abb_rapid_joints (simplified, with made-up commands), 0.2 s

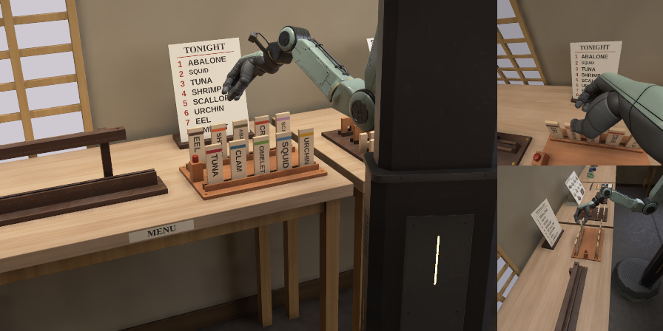R joints -32 12 104 17 -66 32, 541 422 225, -13 62 -78, 97 23 2, 28, tips 19 33 148, 27 78 149, 5 82 149, -16 82 145. Torso joints 826. Camera -1300 333 757, 92 2 -38, 1 -100 -4
MoveAbsJ [-32.4,11.5,103.7,17.4,-65.5,32.5], v10, fine, tool0;
g_MoveTo 27.9;
Set_thumb [19.4,33.1,147.8];
Set_index [27.3,78.5,149.5];
Set_middle [5.3,81.6,149.2];
Set_ring [-16.1,82.4,145.5];
Set_torso [825.9];

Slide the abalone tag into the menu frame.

MoveAbsJ [-25.2,12.0,96.0,29.6,-62.0,18.4], v300, fine, tool0;
g_MoveTo 30.8;
Set_thumb [19.4,30.1,148.8];
Set_index [27.3,81.5,150.5];
Set_middle [5.4,81.6,150.2];
